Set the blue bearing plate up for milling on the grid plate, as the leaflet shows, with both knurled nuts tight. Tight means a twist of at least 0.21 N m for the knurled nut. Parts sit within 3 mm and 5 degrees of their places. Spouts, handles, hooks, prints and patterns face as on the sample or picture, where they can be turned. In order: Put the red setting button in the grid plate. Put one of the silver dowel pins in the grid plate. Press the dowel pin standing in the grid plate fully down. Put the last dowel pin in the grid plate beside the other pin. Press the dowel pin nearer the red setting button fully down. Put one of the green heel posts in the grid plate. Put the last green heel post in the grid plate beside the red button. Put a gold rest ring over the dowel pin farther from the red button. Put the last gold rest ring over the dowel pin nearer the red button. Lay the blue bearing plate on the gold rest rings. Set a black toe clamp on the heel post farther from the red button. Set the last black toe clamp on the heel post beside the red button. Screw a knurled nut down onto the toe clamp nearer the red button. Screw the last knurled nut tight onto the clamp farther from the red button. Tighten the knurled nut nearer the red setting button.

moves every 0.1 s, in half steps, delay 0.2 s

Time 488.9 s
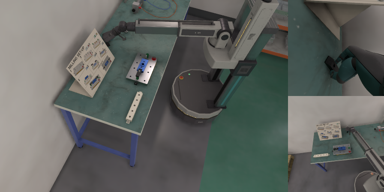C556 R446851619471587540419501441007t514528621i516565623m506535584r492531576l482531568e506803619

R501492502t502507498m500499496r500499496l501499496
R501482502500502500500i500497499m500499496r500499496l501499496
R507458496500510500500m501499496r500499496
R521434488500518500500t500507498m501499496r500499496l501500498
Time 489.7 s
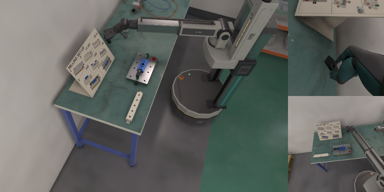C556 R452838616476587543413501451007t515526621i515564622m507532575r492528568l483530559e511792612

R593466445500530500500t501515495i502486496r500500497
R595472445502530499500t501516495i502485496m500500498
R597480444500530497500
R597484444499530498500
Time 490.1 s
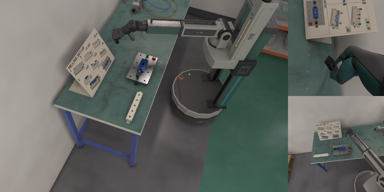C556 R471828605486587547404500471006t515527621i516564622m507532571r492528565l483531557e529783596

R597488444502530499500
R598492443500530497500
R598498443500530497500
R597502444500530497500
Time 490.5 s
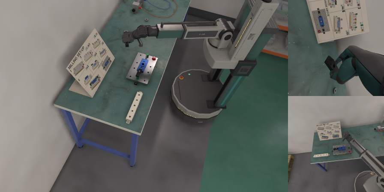C556 R493824593497587550400500494006t515527621i516564622m507532570r492528564l483531557e546780580

R592504448500528497500
R583508453500526497500
R571512461500522497500
R558516467499518498500
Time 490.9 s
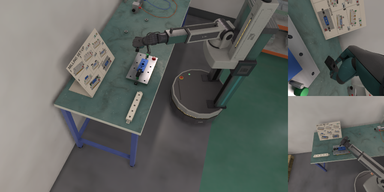C556 R515824580508587549401500516006t515527621i516564622m507532570r492528564l483531557e562780565

R542520475499512498500
R527522485500506497500
R512514495
hold
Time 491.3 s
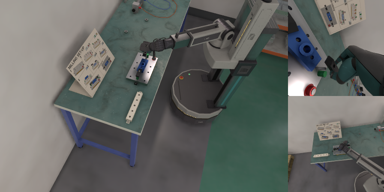C556 R529827573514587548404500529006t515527621i516564622m507532570r492528564l483531557e571783557

hold
R498498501
hold
R500504503503500500500
R500508503506502500500
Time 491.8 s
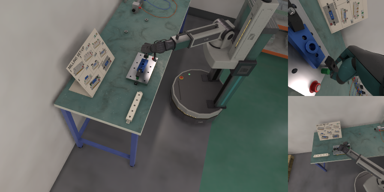C556 R530829572515587548405501530006t515527621i516564622m507532570r492528564l483531557e572784556

R500510503506502500500
R497510503
R497510503
R498510501
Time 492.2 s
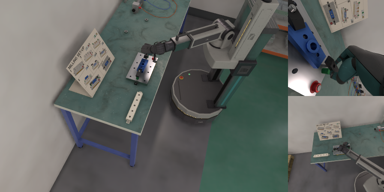C556 R531830572515585550405499531006t515527621i516564622m507532570r492528564l483531557e572787555

R500510503
R500510503
R498510501
R498510501
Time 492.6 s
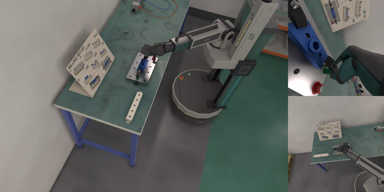C556 R530833572516585551405499531006t515527621i516564622m507532570r492528564l483531557e572789555

R498510501
R498508501
R498504501
hold
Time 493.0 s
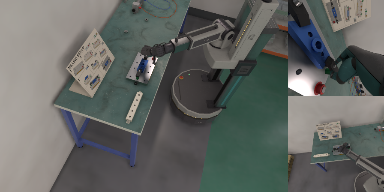C556 R530835572516585551405499531006t515527621i516564622m507532570r492528564l483531557e572791555

hold
R500500503t500511497i502488497
R500502503t500504499i501496499r500500499
R498502501t500499500i500501500r500500499
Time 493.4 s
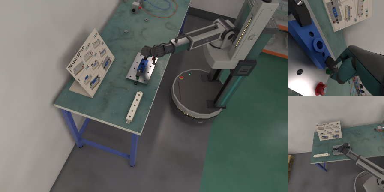C556 R530836572516585551405499531006t515527621i516564622m507532570r492528564l483531557e571791555

Rr499500500
Rt501499500i500501500r499500500
Rr500500499
Rt501497500i500503500r501500500
Rt500496500i499504500
R498500504501500502500t500497500i500503500m500500501l500500501
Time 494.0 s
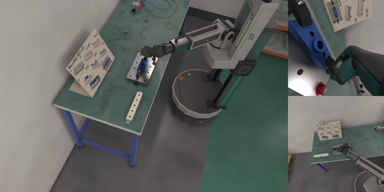C556 R530836572516585551405499531009t514525621i516566622m507532570r492528564l483531557e571792555

Ri500503500m500500503r499501506l500500502
Ri500503500m499502511l500500509
Ri499504501m500501507r499502510l500499508
Rm499503511r499502508l499501508
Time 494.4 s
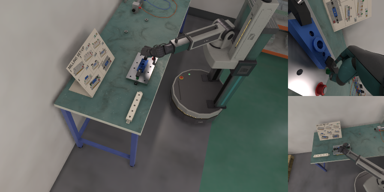C556 R530836572515585551405498531014t514522621i516570622m507532571r493528566l483531557e572792555

Rt501499501r499502505
R498492501t500496501i500503500m500502507r500501503l500502505
R498476501
R499466517497498500500m500501502r500500501
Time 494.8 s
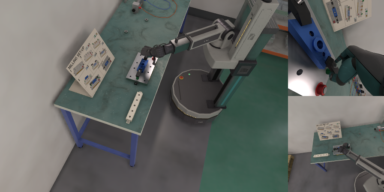C556 R530836572515585551405498531018t515522621i515574623m506535583r491531576l482531567e572792555

R499464545493492501500t500499500
R499466577491488502500l500500501
R501474604488486502500
R502482617487484503500
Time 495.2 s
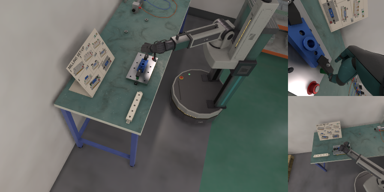C556 R530830577513586549404499528023t515518622i515576623m506536587r491531578l482532570e573786560

R501488619487482503500
R499490619486482502500
R497494620486482502500
R496496622487484503500
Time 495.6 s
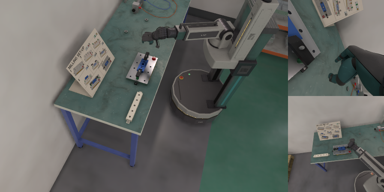C556 R530825600506591542401500516023t515518622i515576623m506536587r491531579l482532570e579781586

R497498623488484502500
R498500622487482500500
R503502621486482499500
R506504621486484499500
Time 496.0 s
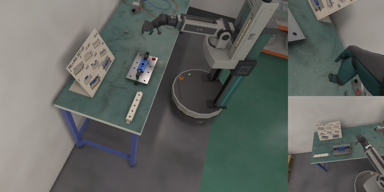C556 R530824627501595532400500503023t515518622i515576623m506536587r491531579l482532570e582779614

R506508621489484499500
R504510620487484498500
R503510618487482498500
R500514618487482498500
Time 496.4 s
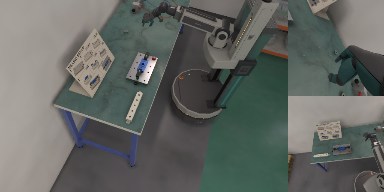C556 R531825653498598521401500490023t515518622i515576623m506536587r491531579l482532570e583779643

R500518618486484496500
R502522614488484495500
R501526607489484496500
R499530592490486495500
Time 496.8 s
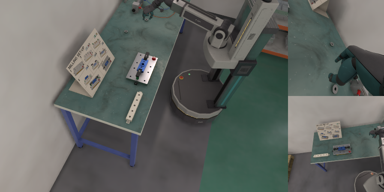C556 R531829679498600510403500476023t515518622i515576623m506536587r491531579l482532570e580781673

R500534574492488496500
R501534551495492497500
R500536528497496497500
R500526513
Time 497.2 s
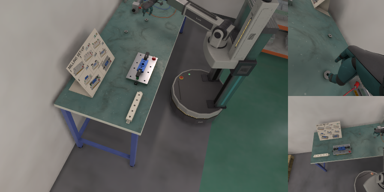C556 R532835700500600501406500465023t515518622i515576623m506536587r491531579l482532570e577786697

R500512503
hold
hold
hold
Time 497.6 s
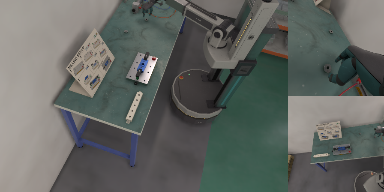C556 R532841704501600500407501464023t515518622i515576623m506536587r491531579l482532570e576790702

hold
hold
R497500497
hold
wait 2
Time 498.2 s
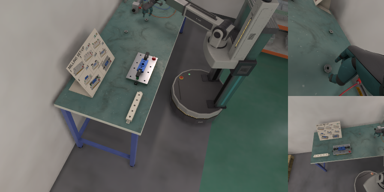C556 R532840703501600500407501464023t515518622i515576623m506536587r491531579l482532570e576790701

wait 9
R500522494
R501544492
R501546492
R500536494
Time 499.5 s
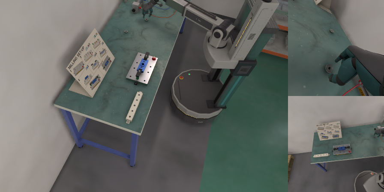C556 R532844703501600500407501464023t515518622i515576623m506536587r491531579l482532570e576792701

R500518497
R499506498
hold
hold
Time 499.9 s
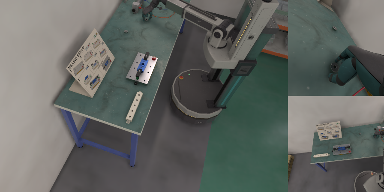C556 R533850702501600500407501464023t515518622i515576623m506536587r491531579l482532570e576798700

hold
R499502498t500504500i500489500
Rt500507500i501486499
Rt500510500i501484499
Rt500511500i500499500
Rt501506498i501495499m500500499r500500499
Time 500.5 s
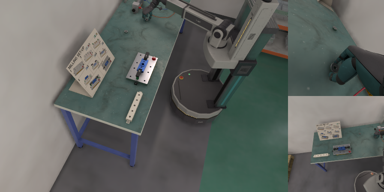C556 R532850701501600500407501464014t515522622i515566623m506536587r491531579l482532570e576799700

R500502500t502512496i502489498m500498496r500499496l501499497
Rt502514494i503479495
Ri503481495m500498496r500499496l502499496
Rt502516495m500498496r500499496l502500496
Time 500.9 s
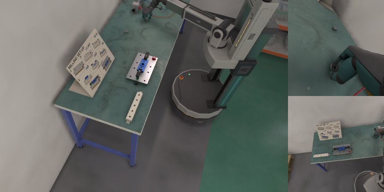C556 R533850701501600500407501464011t515524622i516566623m506535584r491531577l482532569e576799700

Rt502518495i502484496m500498496r500499496l502500496
R497498500m500499496r500499496l501499496
R497492500m501499496r500499496l500499496
R500482497500498500500m501499496r500499496l500499496
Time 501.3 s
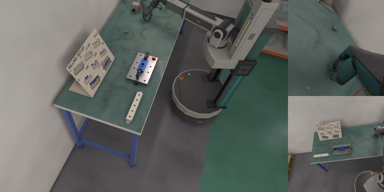C556 R533851701501600500407501464010t514523622i516564622m506533580r492530573l484531563e576799700

R500458484500492500500m500499496r500499496
R498434467500486500500m500499496r500499496l500501498
R497426437500482500500m500500496r500500496
R496432409500480500500
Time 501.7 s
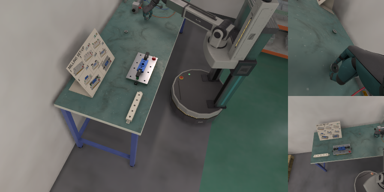C556 R533844699501600500408501460009t514524622i515564623m507532575r492528569l484530559e576795699

R496446393500478500500
R497458385499478498500t503517496m500501498r500500497l501500500
R497468382497478500500
R496474380497478500500
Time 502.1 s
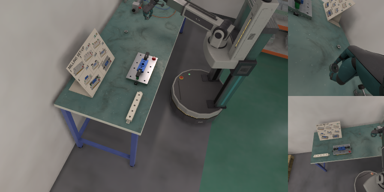C556 R532830679501600501416501446010t514524622i515564623m507532572r492528566l483531557e575782686

R496478380499478498500
R494482379499478498500
R494486379498478501500
R496488378498478501500
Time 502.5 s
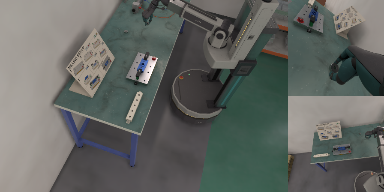C556 R532824652501600501426502433010t515524622i515565623m507533570r492528565l484531557e572777666

R496492378497478500500
R494494379497478500500
R494498379497478500500
R496500378497478500500
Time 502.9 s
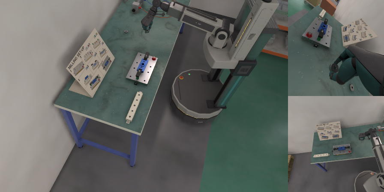C556 R531822625501600501438501421010t515524622i515565623m507533570r492528565l484531557e570775646

R496502378499478498500
R497506379499478498500
R495510383497480500500
R495512392497480500500
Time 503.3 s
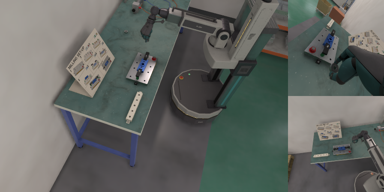C556 R531822598501600501452502412010t515524622i515565623m507533570r492528565l484531557e565775626

R495516407498482501500
R496518424498486501500
R497522447497492500500
R497522466497496500500
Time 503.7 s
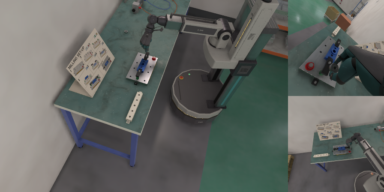C556 R531825576501600501466501406010t515524622i515565623m507533570r492528565l484531557e561777607

R497514484
hold
hold
hold
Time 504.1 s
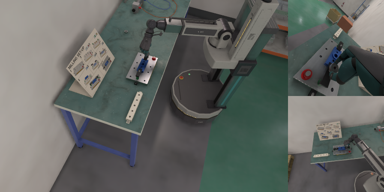C556 R530828569501600500468500405010t515524622i515565623m507533570r492528565l484531557e560780600

hold
hold
R498500504
hold
R500500503
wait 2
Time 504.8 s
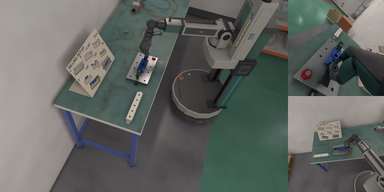C556 R530828569501600500468500405010t515524622i515565623m507533570r492528565l484531557e560780601

hold
R500502503
R500506503501500502500
R500508503
R500508503501500502500t504517495r500501498
R500508503
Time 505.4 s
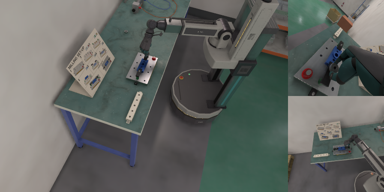C556 R531829570500600500468500405010t515524622i515565623m507533570r492528565l484531557e560781601

R500506503
R498504501
hold
hold
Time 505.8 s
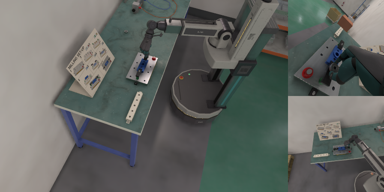C556 R530831570500600501468501405010t516524622i515565623m507533570r492529565l484531557e561782601

R498502501500542500500
R497502503500584500500
R498502504500598500500
R498502504500600500500
R498502504500602500500t502516496i503483496
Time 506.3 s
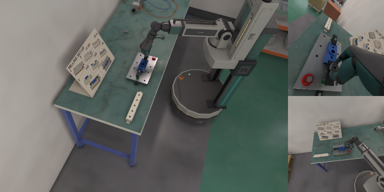C556 R530831570501600501434501425009t516524622i515565623m507533570r492529565l484531557e568782598

R498502504501602502500
R500502503501600502500
R500502503500600500500
R498502504500600500500
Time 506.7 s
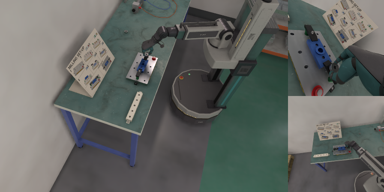C556 R530831571502600501400502492009t515525622i516565623m507533570r492529565l484531557e579782586

R498502504503600500500
R501504504502602499500
R501504504502602499500
R500502503502600499500
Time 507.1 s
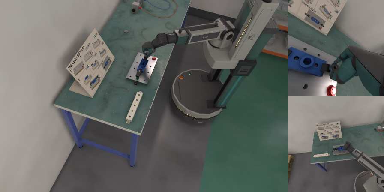C556 R530831571502600500422501563009t515525622i516565623m507533570r492529565l484531557e577782570

R501502502502594499500
R501502502502558499500
R500502503500520497500
hold
